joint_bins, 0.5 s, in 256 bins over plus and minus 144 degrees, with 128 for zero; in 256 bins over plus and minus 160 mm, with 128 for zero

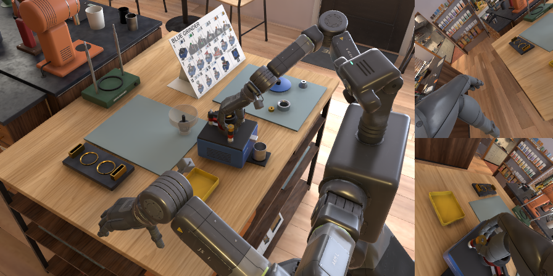R joints 125 49 -125 121 72 -47 57, 454 -153 185, 0 -1 -100, 92 40 0, 16, tips 16 30 124, 24 61 125, 6 62 125, -10 41 57, -21 40 52. L joints 11 109 19 93 106 -78 9, 398 487 409, 0 0 -100, -100 0 0, 96, tips 15 12 123, 21 -106 124, 4 -106 125, -13 -107 122, -28 -104 102. Torso joints 295. Base. Camera 27 858 1142, 34 -65 -68, -90 -44 -2

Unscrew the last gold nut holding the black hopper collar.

114 132 144 117 159 124 67 3 127 128 128 128 128 128 128 128 128 128 129 127 128 129 127 128 128 128 128 128 128 128 255 128 128 128 128 128 128 128 128 128 128 128 128 128 128 128 128 128 128 128
